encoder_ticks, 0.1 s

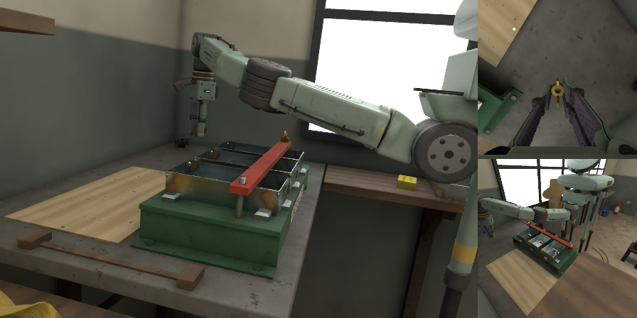R joints -1 103 83 53 -96 -102 87, 818 -286 107, 1 0 -100, 65 -76 1, 19. Torso joints 617. Base. Camera 405 762 289, 25 -94 -23, -96 -28 9
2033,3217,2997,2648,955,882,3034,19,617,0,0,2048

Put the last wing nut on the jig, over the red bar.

1915,3237,2963,2799,914,860,2892,9,618,0,0,2048
